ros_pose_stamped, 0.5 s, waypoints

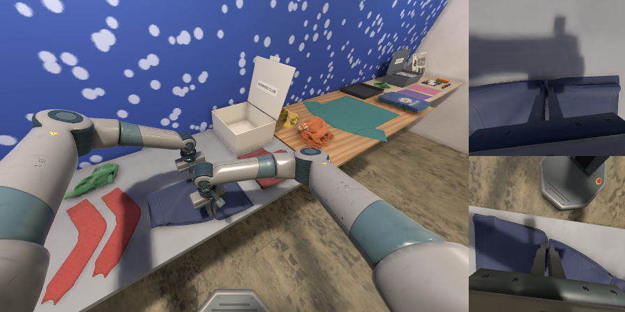R 473 100 20, 0 0 -100, -51 86 0, 8. L 653 206 19, 0 0 -100, 51 -86 0, 8. Base. Head 0 43. Camera 139 1 679, 73 0 -68, 0 -100 0
right_pose: {position: {x: 0.4730, y: 0.1002, z: 0.0201}, orientation: {x: -0.262, y: 0.965, z: 0.001, w: 0.000}}
right_gripper: {position: 0.0078}
left_pose: {position: {x: 0.6534, y: 0.2055, z: 0.0194}, orientation: {x: -0.964, y: -0.265, z: 0.000, w: 0.002}}
left_gripper: {position: 0.0081}
base: {forward: 0.0000, left: 0.0000, turn_left: 0.000}
head: {pan: 0.001, tilt: 0.749}

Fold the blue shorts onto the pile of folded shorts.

right_pose: {position: {x: 0.4726, y: 0.1000, z: 0.0723}, orientation: {x: -0.262, y: 0.965, z: 0.000, w: -0.002}}
right_gripper: {position: 0.0041}
left_pose: {position: {x: 0.6537, y: 0.2066, z: 0.0718}, orientation: {x: -0.964, y: -0.265, z: -0.001, w: 0.002}}
left_gripper: {position: 0.0047}
head: {pan: -0.002, tilt: 0.750}
